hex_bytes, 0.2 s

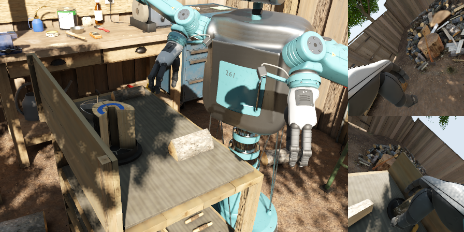R -18 384 903, -8 99 -8, -59 -11 -80, 75, tips 15 2 124, 21 92 125, 4 92 125. L 263 377 542, 5 100 -8, 17 7 98, 47, tips 16 -15 125, 21 -78 126, 4 -78 126. Base. Camera 620, 1 48 88, 100 -2 0

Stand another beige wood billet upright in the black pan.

8E87467E97FB84A62B388800800800800800800800800800800800800800800800813800800800800800800800800800800800800
